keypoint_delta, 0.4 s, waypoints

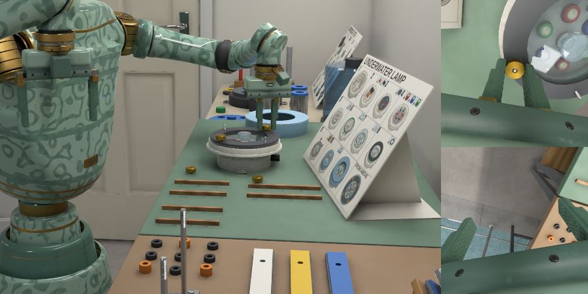R -288 282 1159, -1 100 0, 91 1 41, 110. L 118 413 1619, 0 100 0, -99 0 -14, 24. Base. Camera 1319, 0 28 96, 100 0 0

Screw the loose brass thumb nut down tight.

R500500500 L502501501483499499515499503
